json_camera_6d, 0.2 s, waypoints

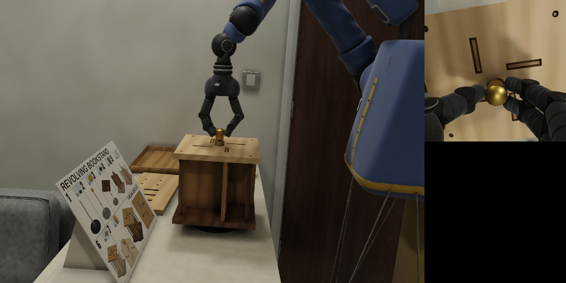R 26 -37 1261, -4 97 23, -96 -10 26, 24, tips 0 -25 176, 15 22 178, -15 22 178. Base. Camera 581, 4 -97 -24
{"arm": {"position": [0.026, -0.037, 1.261], "rotation": [-0.280, 0.211, -0.936, -0.959, -0.100, 0.265], "gripper": 0.024, "thumb": [0.000, -0.025, 0.176], "index": [0.015, 0.022, 0.178], "middle": [-0.015, 0.022, 0.178]}, "base": [0.000, 0.000, 0.000]}

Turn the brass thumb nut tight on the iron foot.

{"arm": {"position": [0.025, -0.037, 1.262], "rotation": [-0.281, 0.211, -0.936, -0.959, -0.099, 0.266], "gripper": 0.024, "thumb": [0.000, -0.027, 0.176], "index": [0.015, 0.018, 0.178], "middle": [-0.015, 0.023, 0.178]}, "base": [0.000, 0.000, 0.000]}
